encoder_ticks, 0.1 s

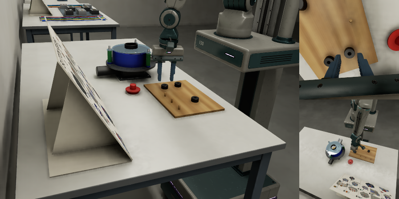R joints -29 41 -18 131 48 15 76, 417 79 52, 0 -1 -100, 95 -31 0, 36. Torso joints 612. Base. Camera 897 982 431, -38 -82 -42, -92 40 4
1722,2509,1847,3540,2593,2214,2912,36,612,0,0,2048

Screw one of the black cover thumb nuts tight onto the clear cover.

1737,2516,1860,3533,2578,2214,2883,36,612,0,0,2048
